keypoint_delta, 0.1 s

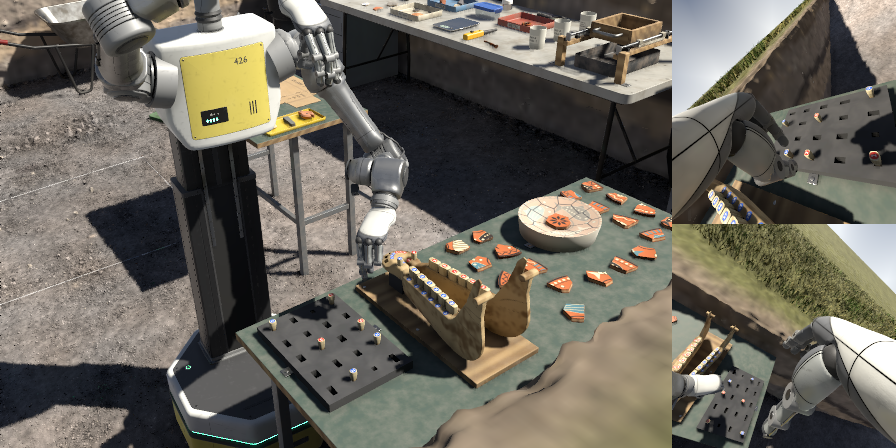R -57 451 1335, 0 100 0, 48 0 -88, 104, tips 9 -10 133, 25 112 135, 7 113 135, -11 113 131. L 29 931 1322, -6 97 -22, 33 23 91, 12, tips 15 -31 134, 16 -70 136, 7 -47 80, -11 -43 71. Base. Camera 1055, -2 52 85, 100 5 0

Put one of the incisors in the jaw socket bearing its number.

R500500500 L492506481480500508487497497t500499500i500500500m500500500r500500500 B500500500
